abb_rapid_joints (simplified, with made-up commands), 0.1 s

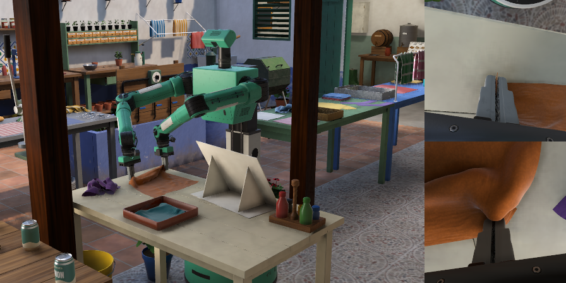R joints 75 31 -99 81 -97 67 -37, 636 -156 29, -1 10 -100, 100 -3 -1, 2. L joints 85 -12 -120 90 86 -67 102, 397 -145 29, 0 11 -99, 3 99 11, 2. Torso joints 701. Base. Camera 2437 1947 887, -74 -63 -24, -65 76 -1
T_ROB_R: MoveAbsJ [74.5,31.3,-99.4,81.3,-97.1,66.9,-36.6], v10, fine, tool0;
T_ROB_R: g_MoveTo 1.8;
T_ROB_L: MoveAbsJ [85.1,-11.7,-120.0,90.3,85.9,-67.1,102.2], v10, fine, tool0;
T_ROB_L: g_MoveTo 2.1;
Set_torso [701.0];
Set_base [0.0,0.0,0.0];

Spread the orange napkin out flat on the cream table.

T_ROB_R: MoveAbsJ [74.0,31.8,-99.6,81.0,-97.4,66.2,-37.2], v80, fine, tool0;
T_ROB_R: g_MoveTo 0.0;
T_ROB_L: MoveAbsJ [82.4,-11.8,-118.4,88.6,83.8,-69.1,101.5], v150, fine, tool0;
T_ROB_L: g_MoveTo 0.0;
Set_base [-0.2,-0.1,0.0];
